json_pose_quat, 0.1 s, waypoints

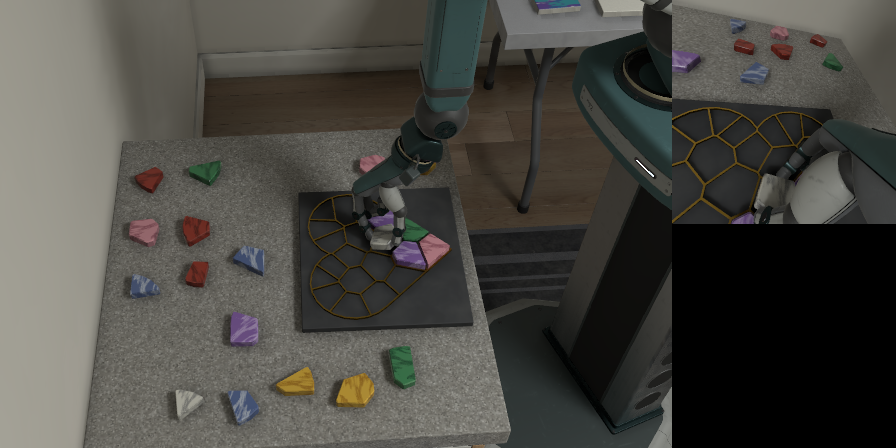R 440 -85 37, 4 42 -91, 57 -76 -32, 22, tips 16 20 124, 15 68 125, 7 45 63. Base. Camera 831 651 1063, -25 -59 -77, -92 39 0
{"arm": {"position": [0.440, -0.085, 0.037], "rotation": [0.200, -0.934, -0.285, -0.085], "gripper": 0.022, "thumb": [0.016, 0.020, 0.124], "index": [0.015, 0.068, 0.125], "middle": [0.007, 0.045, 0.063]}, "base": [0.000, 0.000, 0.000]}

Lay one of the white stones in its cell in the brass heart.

{"arm": {"position": [0.440, -0.085, 0.036], "rotation": [0.199, -0.933, -0.288, -0.086], "gripper": 0.005, "thumb": [0.016, 0.030, 0.123], "index": [0.016, 0.060, 0.124], "middle": [0.007, 0.044, 0.064]}, "base": [0.001, 0.000, 0.000]}
